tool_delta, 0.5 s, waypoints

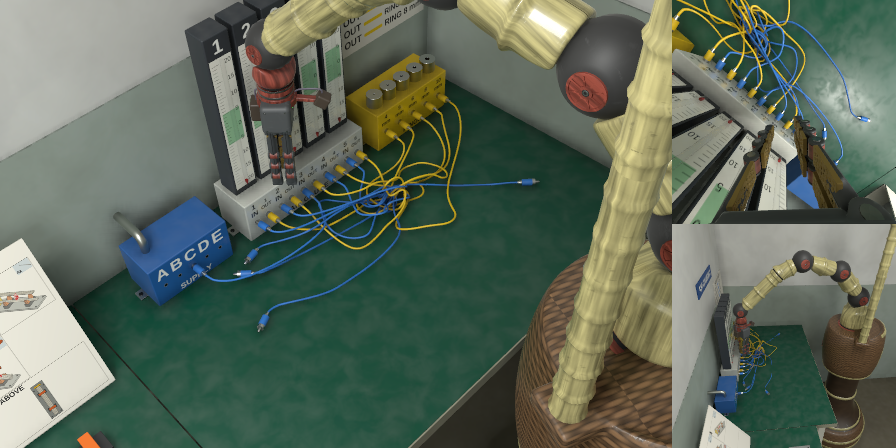R -160 1012 1069, -3 100 1, -2 1 -100, 32. Base. Camera 1186, -5 74 67, 100 6 0

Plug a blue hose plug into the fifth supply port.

R445567504497497430499 B500500500
